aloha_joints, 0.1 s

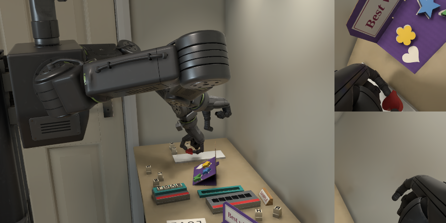R joints 108 38 -121 129 22 -59 101, 507 -51 1052, 35 13 -93, 87 31 37, 40, tips 13 3 97, 13 76 98, 5 37 62, -9 34 56, -18 33 50. L joints 89 39 -124 93 64 -56 42, 514 239 849, -30 39 -87, -87 27 42, 13, tips 15 -22 91, 15 -56 92, 5 -37 53, -9 -35 47, -19 -35 43. Torso joints 774. Base. Camera 59 -1019 1408, 27 92 -28, 95 -30 -4
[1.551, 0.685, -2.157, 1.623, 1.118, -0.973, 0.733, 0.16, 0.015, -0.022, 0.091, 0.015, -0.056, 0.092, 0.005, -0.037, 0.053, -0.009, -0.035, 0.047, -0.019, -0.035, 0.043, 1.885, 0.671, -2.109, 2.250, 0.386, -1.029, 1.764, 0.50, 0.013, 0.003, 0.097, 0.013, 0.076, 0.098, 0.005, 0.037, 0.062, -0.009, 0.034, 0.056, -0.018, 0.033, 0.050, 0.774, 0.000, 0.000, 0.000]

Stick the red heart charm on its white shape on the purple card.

[1.513, 0.721, -2.084, 1.515, 1.509, -0.836, -0.087, 0.00, 0.015, -0.030, 0.087, 0.017, -0.046, 0.088, 0.005, -0.037, 0.053, -0.009, -0.036, 0.047, -0.018, -0.035, 0.042, 1.885, 0.671, -2.109, 2.250, 0.386, -1.030, 1.764, 0.50, 0.012, 0.003, 0.098, 0.013, 0.076, 0.099, 0.005, 0.037, 0.062, -0.009, 0.033, 0.056, -0.018, 0.033, 0.050, 0.774, 0.000, 0.000, 0.000]
